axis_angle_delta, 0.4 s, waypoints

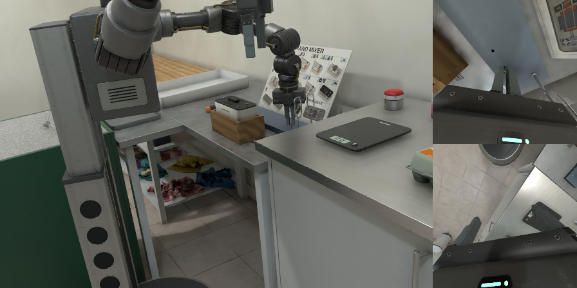R 380 -259 399, 0 0 -100, 46 89 0, 110. L 585 149 51, 0 0 -100, 89 -45 0, 8. Base. Camera 132 -1268 568, 11 93 -36, 98 -17 -12

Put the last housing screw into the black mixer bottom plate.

right position: 0.0 0.0 0.0
left position: -8.0 1.2 9.6; rotation: 0.00 0.02 1.00 19.8; gripper: 0.0
base: 0.0 0.0 0.0
